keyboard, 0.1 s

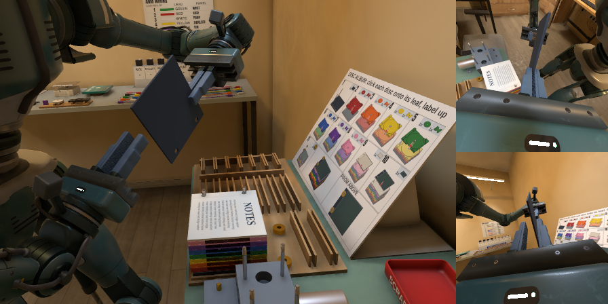R -158 183 493, 44 -50 74, 86 -1 -51, 20. L -75 148 632, -45 50 -74, -85 1 52, 3. Base. Camera 421, -2 39 92, 100 5 0

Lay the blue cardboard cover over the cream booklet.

R> d2 r3 w4 x4 L> x3
